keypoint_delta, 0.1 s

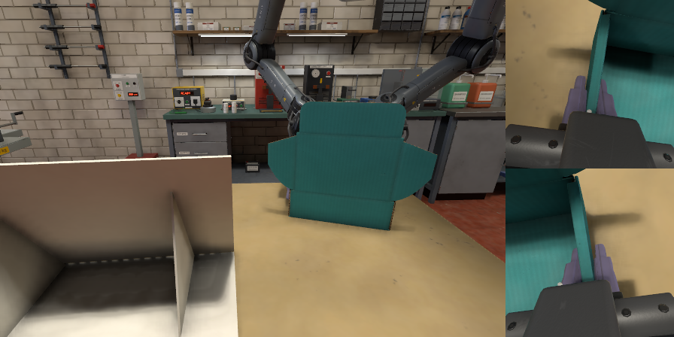R 113 336 660, -18 86 -48, -96 -5 27, 15. L 341 328 595, -12 85 -51, -96 3 29, 13. Base. Camera 364, 0 36 93, 100 1 0

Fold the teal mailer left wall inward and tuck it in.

R501507503490496497499496495 L499506500511499495502497498 B500500500
